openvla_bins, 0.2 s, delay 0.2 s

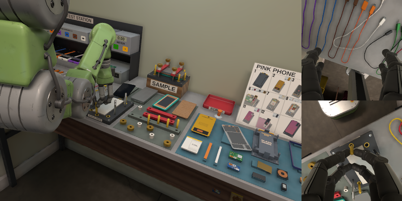R -194 6 867, -12 88 46, -63 -43 65, 4, tips 18 -9 146, 18 11 146, -18 6 146, -18 -6 146. L -562 -232 1058, -11 88 46, 99 12 1, 126, tips 18 74 147, 18 -74 147, -18 -74 147, -18 74 147. Base. Camera 498, 11 -88 -46

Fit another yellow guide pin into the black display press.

128 130 129 128 128 128 0 128 128 128 128 128 128 128 128 128 128 128 128 128 128 128 128 128 128 255 128 128 128 128 128 128 128 128 128 128 128 128 128 128 128
